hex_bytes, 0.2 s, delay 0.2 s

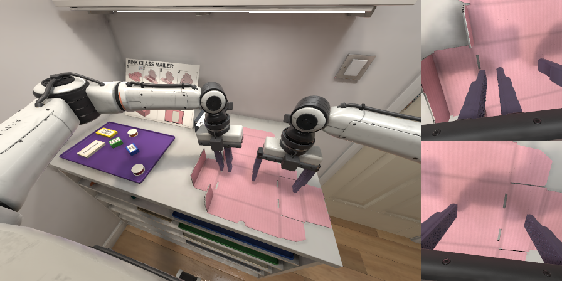R 210 416 247, 2 100 -1, 94 -2 -33, 118. L 54 408 302, 19 98 -6, 93 -20 -29, 18. Base. Head 17 43. Camera 455, 0 68 73, 100 0 0

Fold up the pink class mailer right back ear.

91695A7F27A47FF7E1A0A7B484781E8ED7FC818503800800800800800
